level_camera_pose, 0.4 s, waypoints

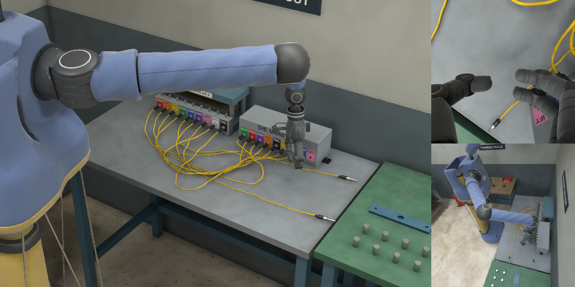R 283 1346 1937, 5 99 -15, -7 15 99, 32, tips 0 -28 158, 15 26 160, -15 26 160. Base. Camera 1414, 0 55 84, 100 0 0
R571837734505599485493515599032t500500500i500500500m500500500 B500500500

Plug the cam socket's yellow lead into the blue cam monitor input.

R602842723500600497536502593032
